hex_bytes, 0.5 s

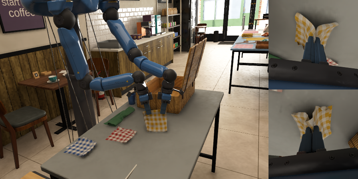R 45 554 1106, 21 98 -2, 8 1 100, 6. L 128 553 1100, -20 98 1, -7 0 -100, 3. Base. Camera 1451, -3 34 94, 100 7 0

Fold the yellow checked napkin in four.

7F37FE7CC800800800F3A7FB8007D0800800800F0F800800800
